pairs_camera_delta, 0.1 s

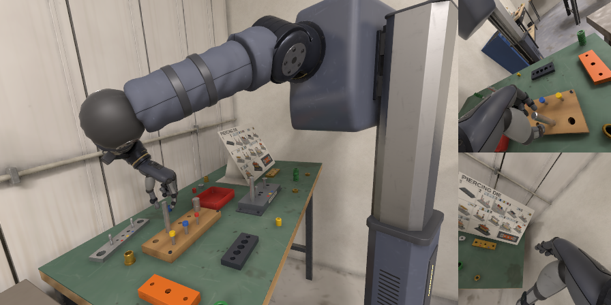R 439 -280 1097, 8 97 21, -62 -12 78, 96, tips 15 -12 123, 21 106 124, 4 106 125, -13 107 122, -28 104 102. L -192 156 646, 8 97 21, -99 5 15, 18, tips 15 -24 124, 15 -70 125, 7 -44 74, -10 -41 66, -22 -39 60. Base. Camera 1206, -8 -97 -21

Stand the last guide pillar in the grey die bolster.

R: position x=+0 y=+0 z=+0 | L: position x=+0 y=+0 z=+0 rotation rx=+0.0 ry=+0.0 rz=+0.1 grip=-1 thumb thumb_x=+0 thumb_y=-2 thumb_z=+0 index index_x=+0 index_y=+2 index_z=+0 middle middle_x=+0 middle_y=+0 middle_z=-1 ring ring_x=+0 ring_y=+0 ring_z=+0 little little_x=+1 little_y=+0 little_z=-1 | base forward=+0 left=+0 turn_left=+0.0
